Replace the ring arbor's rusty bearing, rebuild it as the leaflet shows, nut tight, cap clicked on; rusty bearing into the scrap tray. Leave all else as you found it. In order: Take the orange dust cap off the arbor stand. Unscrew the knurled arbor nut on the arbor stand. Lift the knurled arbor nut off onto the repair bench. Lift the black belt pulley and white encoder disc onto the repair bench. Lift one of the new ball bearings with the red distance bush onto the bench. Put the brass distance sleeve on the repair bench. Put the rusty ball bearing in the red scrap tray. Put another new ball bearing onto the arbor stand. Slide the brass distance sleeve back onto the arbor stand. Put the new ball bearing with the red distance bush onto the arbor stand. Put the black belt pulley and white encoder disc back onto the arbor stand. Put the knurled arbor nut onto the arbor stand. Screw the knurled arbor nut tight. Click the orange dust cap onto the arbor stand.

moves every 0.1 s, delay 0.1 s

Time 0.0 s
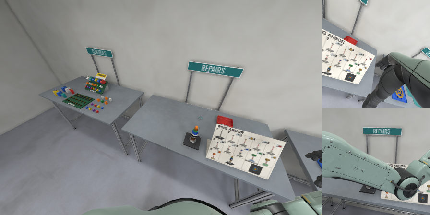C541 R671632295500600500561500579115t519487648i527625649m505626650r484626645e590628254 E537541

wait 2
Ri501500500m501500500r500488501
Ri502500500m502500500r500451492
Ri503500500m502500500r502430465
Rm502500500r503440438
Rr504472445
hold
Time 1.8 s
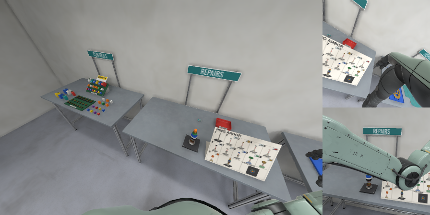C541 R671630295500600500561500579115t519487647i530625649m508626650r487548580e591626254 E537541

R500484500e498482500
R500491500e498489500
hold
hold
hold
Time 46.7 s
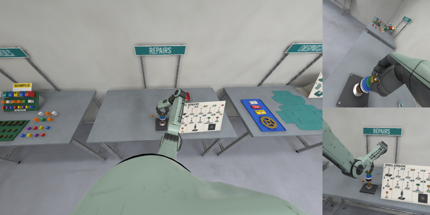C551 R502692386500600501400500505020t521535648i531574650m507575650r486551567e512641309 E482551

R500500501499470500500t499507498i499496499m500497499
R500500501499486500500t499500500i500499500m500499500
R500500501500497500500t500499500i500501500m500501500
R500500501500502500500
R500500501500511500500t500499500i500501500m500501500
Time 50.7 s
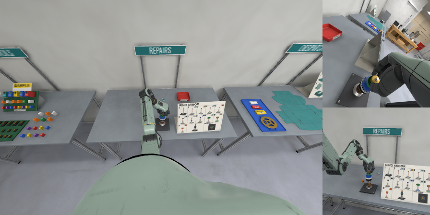C551 R502692386500600499600500496022t520534648i531574650m508575650r486549574e486651298 E482551

R500500499501458500500t500513497i499494499m500493498r500501497
R500500499501458500500t500514496i499493498r500501497
R500500500501459500500t500515496m500492497r500501497
R501500500501461500500
R501500499501463500500r500501498
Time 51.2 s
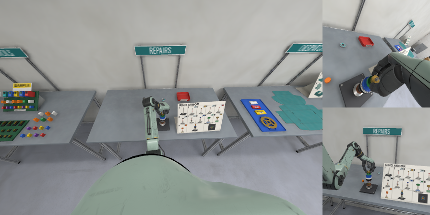C551 R502692386500600499574500567021t520534649i531574650m508575650r486550569e492661280 E482551

R501500500500464500500
R501500500500464501500
R501500500501465501500
R501500500501466501500
R501500500500466501500
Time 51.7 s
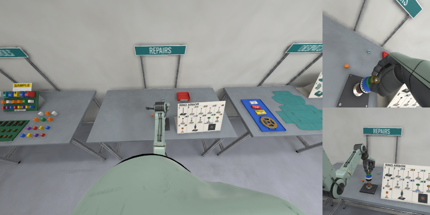C551 R502692386501600500516500599021t521534649i531574650m508575650r486551567e498663275 E482551

R501500500500465501500
R501500501500465501500t498515496m500493498r500501500
R501500501500465501500
R501500501500464501500
R501501501500462501500
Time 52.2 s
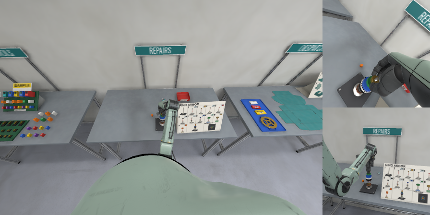C551 R502692386500600500452501588021t520534649i531574650m508575650r486552567e505659284 E482551

R501501501500460501500
R501500501500459500500
R501501502500458500500
R501501502499457501500
R501500502499457501500
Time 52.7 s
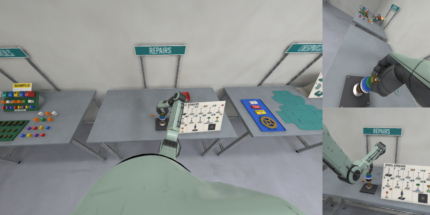C551 R502692386501600501404500529021t520534649i531574650m508575650r486552567e511647303 E482551

R501500502499459500500
R500500502499463500500t498511497i499495499m500495498
R500500501499478500500t499504499i500498499m500498499
R500500501500493500500t500499500i500500499m500501500
R500500501500500500500i500501500
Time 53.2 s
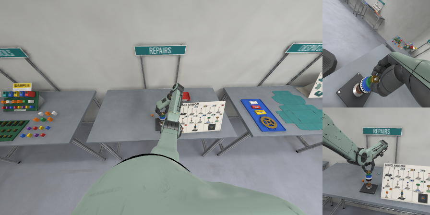C551 R502692386500600500404500471022t521534649i531575650m508575650r486552567e512634316 E482551

R500500501500505500500t499499500
R500500501500518500500t500499500i500501500m500501500
R500500500500531500500t500497500i499502500m500503500
R500500499500539500500t500495500i499506500m500508500r500498503
R500500499500542500500t499496500m500506500r500497507
